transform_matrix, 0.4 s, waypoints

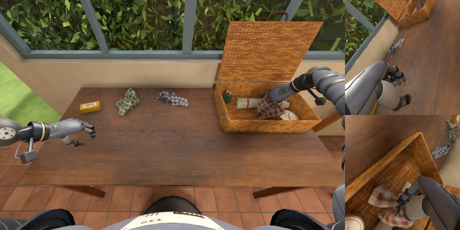R 628 -563 162, 34 -38 -86, 1 91 -41, 1, tips 16 33 126, 20 49 125, 4 50 125, -12 48 122, -27 49 109. L 377 356 204, 6 -5 -100, -70 71 -8, 30, tips 15 -25 124, 21 -70 125, 4 -70 125, -13 -70 122, -28 -72 109. Base. Head 0 52. Camera 126 0 692, 62 0 -79, 0 -100 0
right matrix: -0.940 0.007 0.341 0.628 -0.133 0.913 -0.385 -0.563 -0.314 -0.407 -0.858 0.162; gripper: 0.001; thumb: 0.016 0.033 0.126; index: 0.020 0.049 0.125; middle: 0.004 0.050 0.125; ring: -0.012 0.048 0.122; little: -0.027 0.049 0.109
left matrix: -0.709 -0.702 0.065 0.377 -0.705 0.707 -0.054 0.356 -0.008 -0.084 -0.996 0.204; gripper: 0.030; thumb: 0.015 -0.025 0.124; index: 0.021 -0.070 0.125; middle: 0.004 -0.070 0.125; ring: -0.013 -0.070 0.122; little: -0.028 -0.072 0.109
base: 0.000 0.000 0.000
head: 0.001 0.907

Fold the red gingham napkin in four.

right matrix: -0.940 0.007 0.342 0.628 -0.134 0.913 -0.385 -0.563 -0.315 -0.407 -0.858 0.163; gripper: 0.000; thumb: 0.017 0.052 0.119; index: 0.020 0.039 0.121; middle: 0.005 0.046 0.123; ring: -0.012 0.047 0.122; little: -0.027 0.050 0.109
left index: 0.021 -0.070 0.126; middle: 0.004 -0.069 0.126; ring: -0.012 -0.069 0.122
